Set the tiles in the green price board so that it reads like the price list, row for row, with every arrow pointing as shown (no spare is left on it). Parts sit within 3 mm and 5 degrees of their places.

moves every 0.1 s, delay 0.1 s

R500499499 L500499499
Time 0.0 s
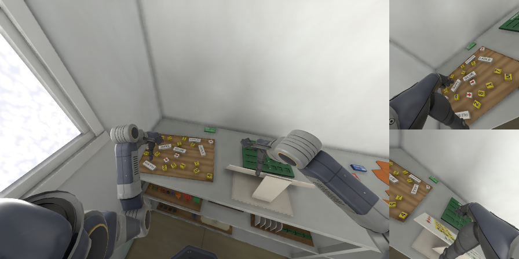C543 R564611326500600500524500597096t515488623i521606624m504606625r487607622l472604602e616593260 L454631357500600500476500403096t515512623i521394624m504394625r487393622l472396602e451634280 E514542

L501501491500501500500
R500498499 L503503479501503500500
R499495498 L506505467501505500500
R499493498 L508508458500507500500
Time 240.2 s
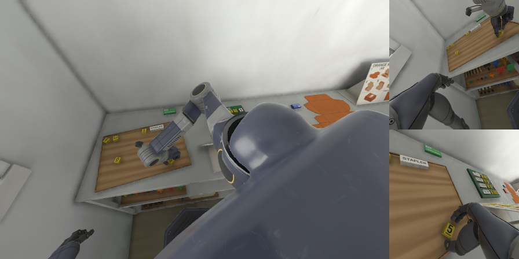C553 R469667328495600493553509584047t515516625i524578625m507578625r490540566l479539559e512580348 L421640235500600500546500411096t515512623i521394624m504394625r487393622l472396602e493625188 E453552

hold
hold
R501506499t500509500i500492500m500491500e504510498
R501511499t500512500i500488500m500488500e507518496
R501509499t500505500i500495500m500495500e505514496
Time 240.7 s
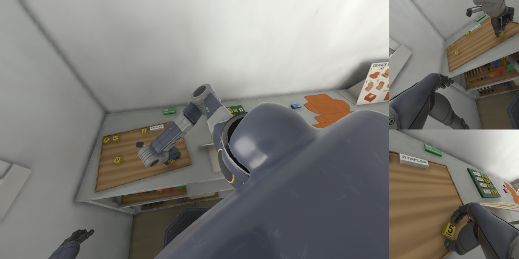C553 R469669328495600492553509584039t515520625i524574625m507574625r490540566l479539559e513582348 L421640235500600500546500411096t515512623i521394624m504394625r487393622l472396602e493625188 E453552

Rt501510498i499495499m499496498r500500499l500500499
Rt502522493i499490497m499490496r500500497l500500498
Rt504535486i498483495m499483493l501500497
R500497499t503534486i498481494m499483493r500500497
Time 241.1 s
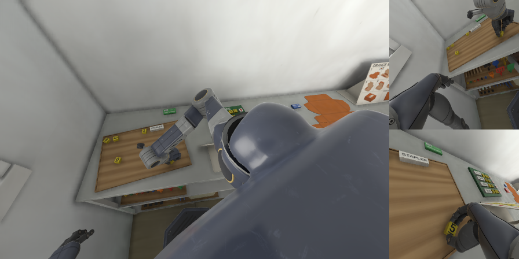C553 R469671328495600493553509584025t515528624i524568625m506568624r490540564l478539558e514585347 L421640235500600500546500411096t515512623i521394624m504394625r487393622l472396602e493625188 E453552

R500493499m499483493r500500497l501501497
R501487499t503532487
R501480499t503530488i498483495m500484494r500500497l500500498
R501469500t503527490i498485496m500486495r500500497l500500498
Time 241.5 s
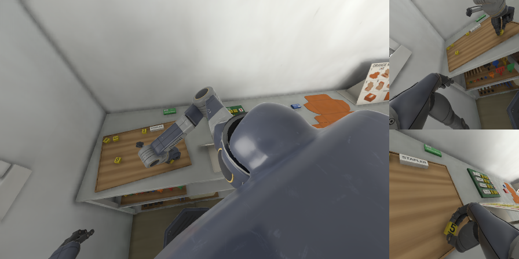C553 R469667328495600492553509584024t515528624i524567625m505567624r490540561l479540555e515584347 L421640235500600500546500411096t515512623i521394624m504394625r487393622l472396602e493625188 E453552

R503460501500499499500t502524491i498487496m500488496l500500498e505479507
R511454508500497499500t502521493i499489497m500490497r500501497l500501498e516470510
R521455516500496500500t502519494i499490497m500491497e531466510
R534469525500494500500t501517495i499491498l500501499e549466508
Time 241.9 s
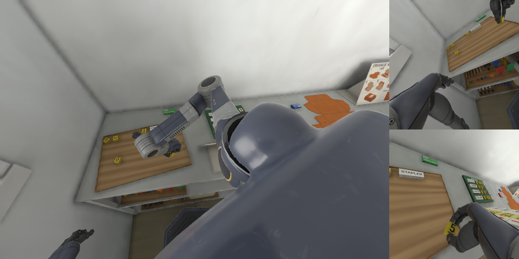C553 R473649331496600492551509586025t515528624i524568625m506568625r490541558l479540552e519575350 L421640235500600500546500411096t515512623i521394624m504394625r487393622l472396602e493625188 E453552

R544486532500492500500t501516496m500492497r500501499l500501499e562469502
R548496535500491500500t501515496e566471495
R548499535500490500500r499501499e565473486
R547499535500490500500t501517495r499501499e562473479
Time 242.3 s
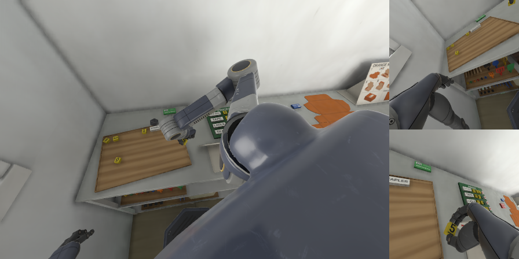C553 R491644345497600492540509591025t515527624i523567625m507568625r490542557l478541551e544561351 L421640235500600500546500411096t515512623i521394624m504394625r487393622l472396602e493625188 E453552

R547499536500491500500t502518494m499492497e556471474
R547499535501491500500t502519494m499491497e550473470
R547499535501491500500i499490497e543476468
R547499535500491500500t502521494i499489497m500490497r500501500e535477468
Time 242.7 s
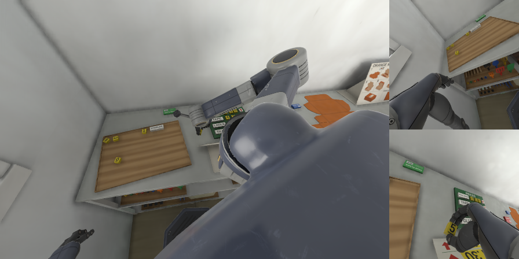C553 R511644360498600491527509596025t515528624i523568625m506568625r490542556l478542551e569549340 L420640235500600500546500411096t515512623i521394624m504394625r487393622l472396602e493625188 E453552

R547499536500491500500t502521493m500490496e529479470
R547499535501491500500e523486473
R547499535501490500500e521494475
R547499535500490500500e517497479
